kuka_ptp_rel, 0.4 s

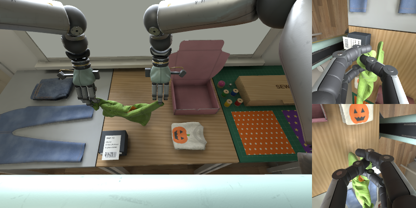R joints 108 4 -120 82 -70 45 -15, 468 -16 254, -40 0 -92, -92 0 40, 0, tips 0 3 141, 23 -7 141, 0 17 150, -23 -7 140. L joints 118 32 -137 97 -71 39 -36, 459 272 250, -40 1 -92, 92 1 -40, 0, tips 0 0 141, 23 5 141, 0 -16 149, -23 4 141. Torso joints 795. Base. Head 0 57. Camera 125 2 748, 54 0 -84, 0 -100 0

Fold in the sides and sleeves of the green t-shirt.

R: PTP_REL {A1 -3.05, A2 0.45, A3 0.05, A4 1.59, A5 2.89, A6 -6.70, A7 2.94}
R: GRIP(0.4)
L: PTP_REL {A1 -4.77, A2 2.89, A3 3.14, A4 0.78, A5 1.12, A6 -7.59, A7 1.16}
SET_torso({t1 1.2})
